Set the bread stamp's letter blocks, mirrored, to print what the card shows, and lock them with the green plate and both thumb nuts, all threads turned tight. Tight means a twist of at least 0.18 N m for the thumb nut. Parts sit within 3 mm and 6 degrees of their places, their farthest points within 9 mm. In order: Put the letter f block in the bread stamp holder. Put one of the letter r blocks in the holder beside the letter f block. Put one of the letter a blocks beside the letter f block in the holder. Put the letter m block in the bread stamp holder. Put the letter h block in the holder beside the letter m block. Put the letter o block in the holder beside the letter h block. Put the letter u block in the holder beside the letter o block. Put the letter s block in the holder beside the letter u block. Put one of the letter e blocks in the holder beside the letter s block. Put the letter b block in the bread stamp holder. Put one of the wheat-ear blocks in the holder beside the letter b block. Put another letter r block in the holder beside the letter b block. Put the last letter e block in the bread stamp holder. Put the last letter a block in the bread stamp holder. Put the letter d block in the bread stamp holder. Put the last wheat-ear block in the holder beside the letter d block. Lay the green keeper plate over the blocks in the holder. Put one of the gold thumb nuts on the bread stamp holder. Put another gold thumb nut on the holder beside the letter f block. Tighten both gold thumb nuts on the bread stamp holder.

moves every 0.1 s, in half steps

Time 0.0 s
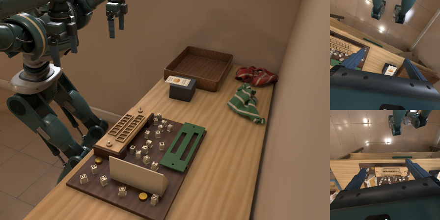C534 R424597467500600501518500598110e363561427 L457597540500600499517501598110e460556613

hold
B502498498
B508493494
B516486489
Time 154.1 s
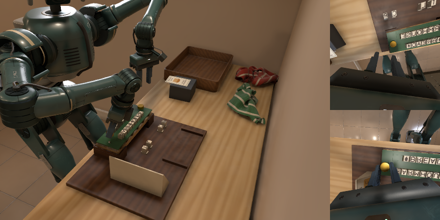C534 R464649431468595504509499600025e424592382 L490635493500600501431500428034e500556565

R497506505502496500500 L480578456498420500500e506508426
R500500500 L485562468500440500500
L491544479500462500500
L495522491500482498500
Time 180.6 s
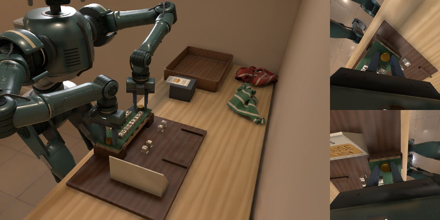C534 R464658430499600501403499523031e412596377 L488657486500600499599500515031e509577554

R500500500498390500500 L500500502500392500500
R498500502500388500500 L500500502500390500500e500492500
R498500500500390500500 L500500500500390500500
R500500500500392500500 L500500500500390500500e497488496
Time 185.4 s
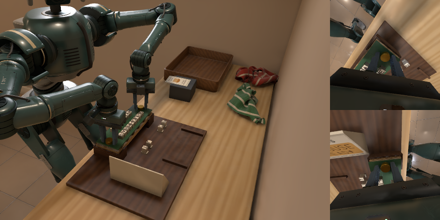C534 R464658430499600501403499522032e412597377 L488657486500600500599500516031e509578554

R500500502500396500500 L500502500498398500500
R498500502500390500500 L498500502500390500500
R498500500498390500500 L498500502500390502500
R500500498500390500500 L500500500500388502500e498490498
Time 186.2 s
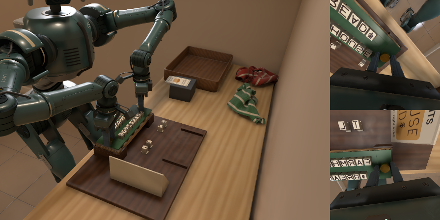C534 R464658430499600501486501401032e412595377 L488657487500600499476501597031e508574553

R500500500500390500500 L500500500500390500500e498488498
R500500500500388500500 L500500500500390500500
R500500500500388500500 L500500500500388500500e495486495
R500500500500388500500 L500500500500388500500
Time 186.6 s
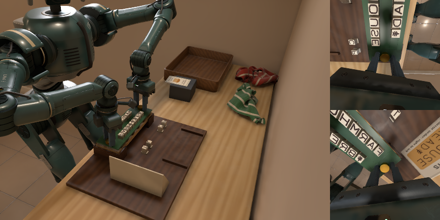C534 R464658430499600501564501423032e412595377 L488657487500600500412501547031e508572552

R500500500500390500500 L500500500500390500500
R500500500500388500500e500494500 L500500500500388500500e495484497
R500500500500390500500 L500500500500390500500
R500500500500390500500 L500500500498390500500
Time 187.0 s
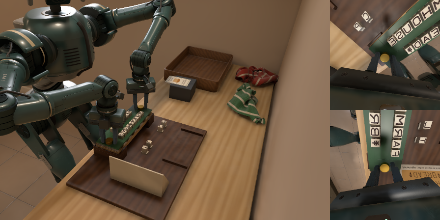C534 R464658430499600501600501496032e412594378 L488657486500600499406500467031e507569551

R500500500500388500500 L500500502500390500500e493482493
R500500500500390500500 L500500502500390500500
R500500500500390500500 L500500498500390500500
R500500500500390500500 L500500500500390500500
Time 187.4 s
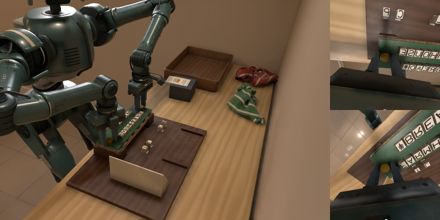C534 R464658430499600501570500571032e412594377 L488657487500600499461499408031e505566550

R500500500500388500500e500492500 L500500500500388500500
R500500500500396500500 L500500500500396500500
R500498500500436500500 L500500500500436500500
R500500500500478500500 L502500500500478500500
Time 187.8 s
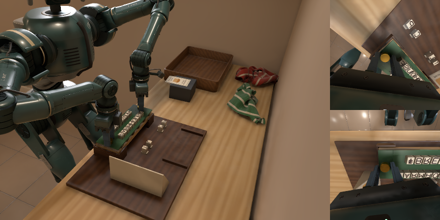C534 R464658430499600501518499598032e412593377 L488657487501600499520499402031e504563548

L500500500
hold
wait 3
L500502500
hold
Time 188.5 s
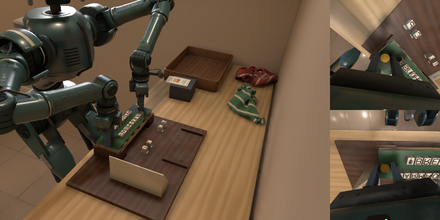C534 R464658430499600501518499598032e412593377 L488657487500600499520499402031e504563548

hold
hold
R500500500500548500468 L500500500500548500469e503502504
R500500500500598500500 L500500500500598500500
R500500500500618500500 L500500500500618500500
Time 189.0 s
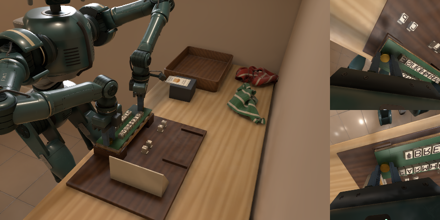C534 R464658430499600501542500591026e412594377 L488657486501600499495499400025e505564549

R500500500500618500500e502500500 L500500500500618500500
R500500500500620500500 L500500500500618500500
R500500500500618500500 L500500500500618500500
R500500500500618500500e500500500 L500500500500618500500e503514506
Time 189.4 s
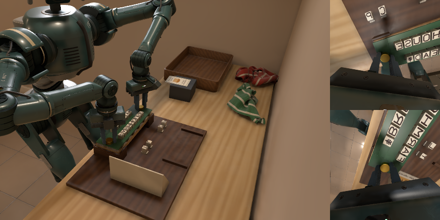C534 R464658430499600500599501514025e412594377 L488658487500600499413500450024e507569551

R502500500502618500500 L500500500500618500500
R502500500502620500500 L500500500500620500500
R502500500500618500500e500500500 L500500500500618500500e505512505
R502500500500618500500 L500500500500618498500
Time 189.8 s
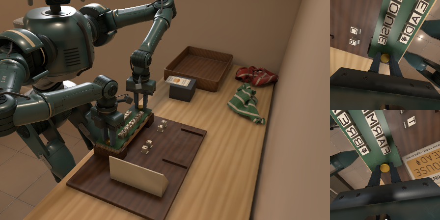C534 R464658430499600501574501432025e412594377 L488658487500600499406500535024e508572552

R502500500500620500500 L500500500500620498500
R502500500500620500500e500500500 L500500498500618500500e502506502
R502500500500620500500 L498500498500620500500
R502500500500618500500 L498500498500620500500
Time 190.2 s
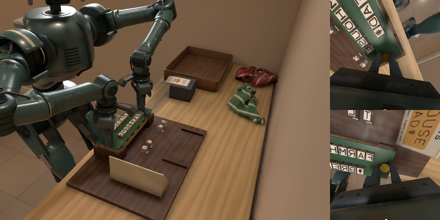C534 R463658430499600501493501400025e412595377 L488658487500600500469501595024e508574553

R502500500500618500500 L498500500500618500500
R502500500500622500500e500500500 L498500500498620500500e503510506
R500500500500620500500 L500500500500620500500
R500500502500622500500 L502500498500622500500
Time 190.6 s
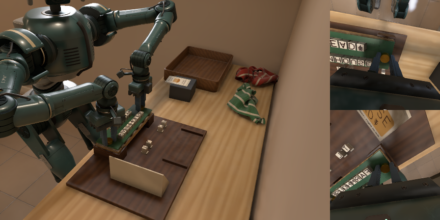C534 R464658430499600501419499442026e412596377 L488658487500600500553500585025e509576554

R500500502500612500500e500500500 L502500498500612500500e500502500
R502500502500570498500 L500500498498572500500
R502500502500528498500 L498500500
hold
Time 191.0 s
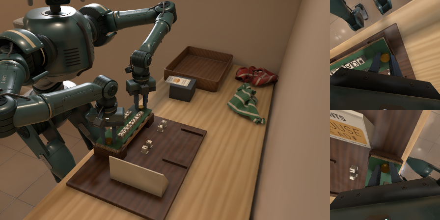C534 R463658430499600500400499490025e412596377 L488658487500600499588500547024e509577554

L498500500500504500500
R502500502502500500510 L498500500500504500510
R502500500500500500508 L498500500500502500509
R500498500 L500496500500498500500
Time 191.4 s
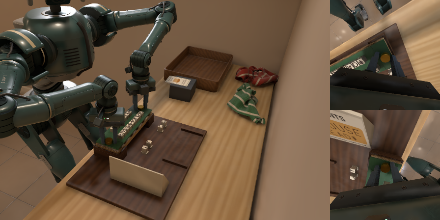C534 R464658430499600501400499492030e412596377 L488658487500600499589500546033e509577554

R498482500 L503482504
R498464498 L503464508500496500500
R495442493500498500500 L505442520500486500500
R488426484 L505428536500476500500
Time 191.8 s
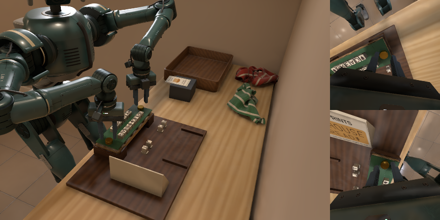C534 R463650429499600500400499491033e411593377 L488650489500600499586500551033e508573558

R475418469500496500500 L509420549500468500500
R467420456500492500500 L510420555500464500500
R462422449500492500500 L511422559500460502500e472460575
R460430447500492502500 L511428559502460502500e472468573
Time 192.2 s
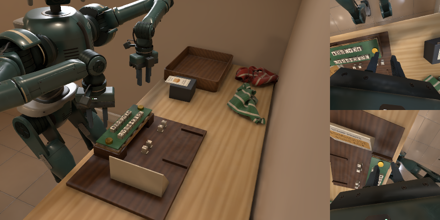C534 R456632421500600501401500486033e398588375 L490632501500600498570501572033e503565574

R460450445500492502500 L511450559502460500500e475486568
R462474445500492500500 L511476559502460500500e477500566
R462492447500492500500 L510492557502462500500e479506562
R465498453500494500500 L510498553500466502500e479512553
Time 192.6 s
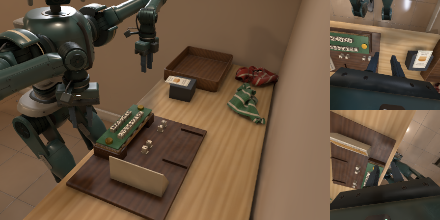C534 R448625409500600502402500480033e384588375 L492625514500600499545501589033e498564588

R473500464500496500500 L508500541500474502500e482508543
R483502478498496502500 L504502526500484500500e489508524
R492502489 L504500512502492500500e495502509
R499500496500500500500 L503500504
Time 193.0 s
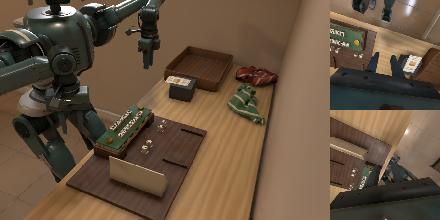C534 R443625404499600502403500477033e377590375 L493625520500600499532501595033e495565595

hold
R500500500
hold
hold
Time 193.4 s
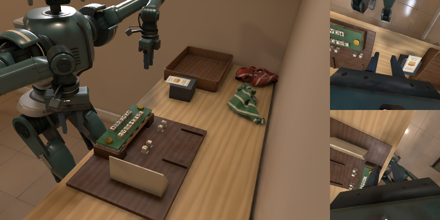C534 R443625404500600502403500477033e377590375 L493625520500600499532501595033e495565595

hold
hold
hold
hold
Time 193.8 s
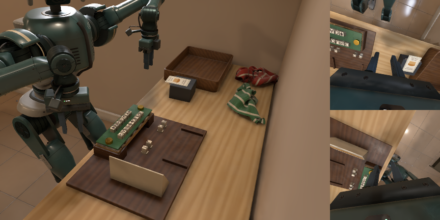C534 R443625404500600502403500478033e377590375 L493625520500600499532501595033e495565595

done
